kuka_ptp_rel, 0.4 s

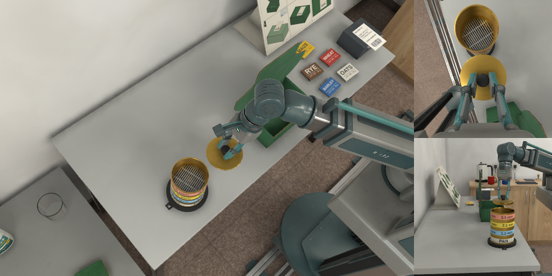R joints -39 104 15 26 12 -87 144, 449 381 194, 9 34 -94, 97 -25 0, 24. Torso joints 595. Camera 230 784 1135, 26 -36 -89, -67 -74 10

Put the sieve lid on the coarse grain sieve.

PTP_REL {A1 -6.49, A2 -1.47, A3 26.7, A4 26.5, A5 -4.95, A6 4.16, A7 15.60}
GRIP(0.0)
